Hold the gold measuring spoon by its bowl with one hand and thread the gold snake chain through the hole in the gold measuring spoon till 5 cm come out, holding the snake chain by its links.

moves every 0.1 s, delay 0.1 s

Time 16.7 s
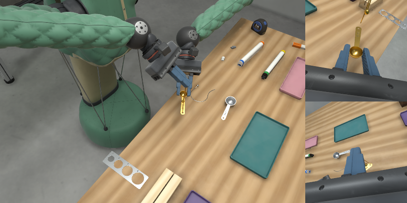C552 R533640374572560465444521420000e376574359 L534676392491554416401500510027e622629531

hold
hold
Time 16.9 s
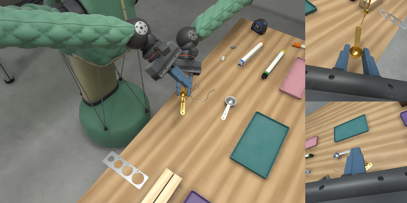C552 R533640373572560465444521420000e376574359 L534676392491554416401500510027e622629531

hold
hold
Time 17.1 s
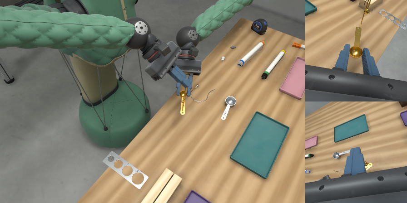C552 R533640374572560465444521420000e376574359 L534676392491554416401500510027e622629531

hold
hold
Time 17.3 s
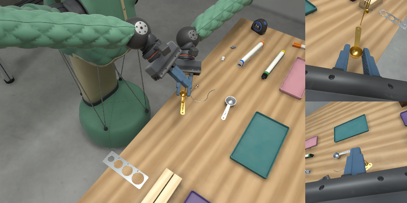C552 R533640374572560465444521420000e376574359 L534676392491554416401500510027e622629531

hold
hold
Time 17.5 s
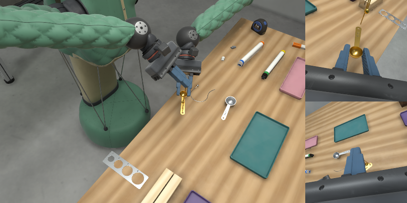C552 R533640374572560465444521420000e376574359 L534676392491554416401500510027e622629531

hold
hold
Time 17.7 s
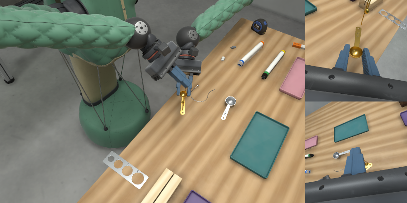C552 R533640374572560465444521420000e376574359 L534676392491554416401500510027e622629531

hold
hold
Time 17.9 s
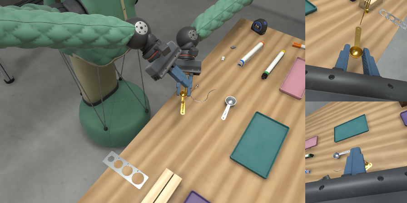C552 R533640374572560465444521420000e376574359 L534676392491554416401500510027e622629531

hold
hold
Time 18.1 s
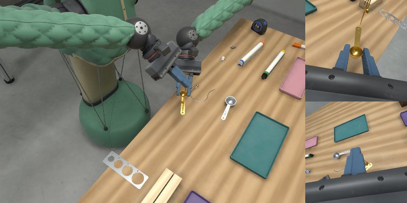C552 R533640374572560465444521420000e376574359 L534676392491554416401500510027e622629531

hold
hold
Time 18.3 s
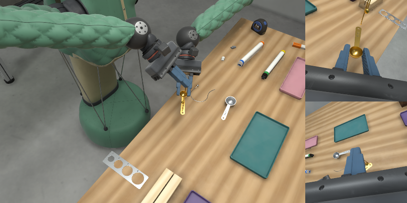C552 R533640374572560465444521420000e376574359 L534676392491554416401500510027e622629531

hold
hold
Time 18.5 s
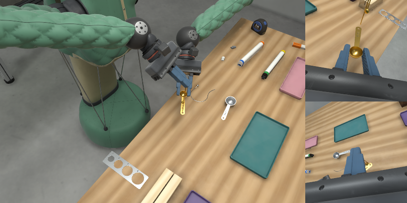C552 R533640374572560465444521420000e376574359 L534676392491554416401500510027e622629531

hold
hold
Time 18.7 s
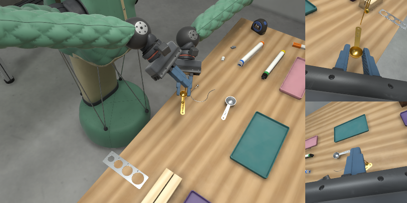C552 R533640374572560465444521420000e376574359 L534676392491554416401500510027e622629531

hold
hold
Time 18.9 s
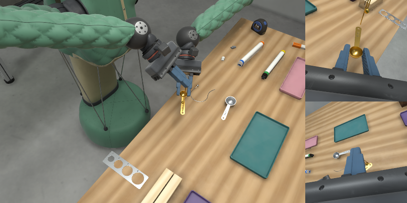C552 R533640374572560465444521420000e376574359 L534676392491554416401500510027e622629531

hold
hold
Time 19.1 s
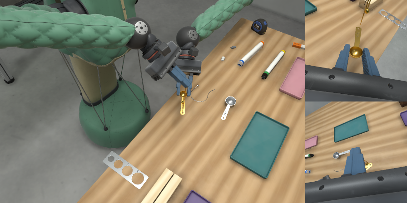C552 R533640374572560465444521420000e376574359 L534676392491554416401500510027e622629531

hold
hold
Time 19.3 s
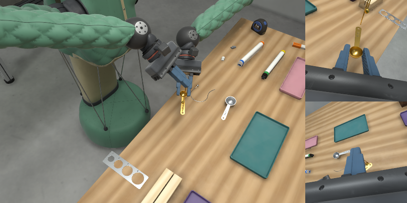C552 R533640374572560465444521420000e376574359 L534676392491554416401500510027e622629531

hold
hold
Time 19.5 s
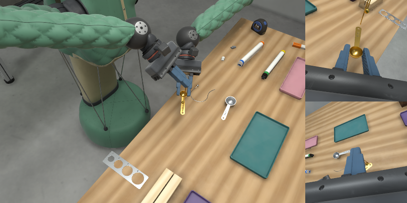C552 R533640374572560465444521420000e376574359 L534676392491554416401500510027e622629531

hold
hold
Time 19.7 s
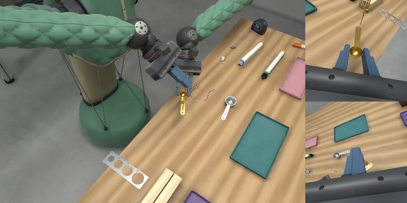C552 R533640374572560465444521420000e376574359 L534676392491554416401500510027e622629531

hold
hold
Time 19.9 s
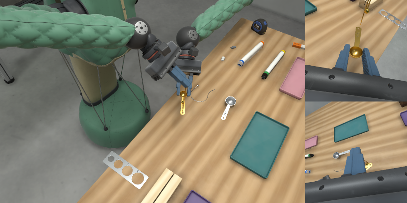C552 R533640374572560465444521420000e376574359 L534676392491554416401500510027e622629531

R500500502 L499498501
R500501502 L498498500
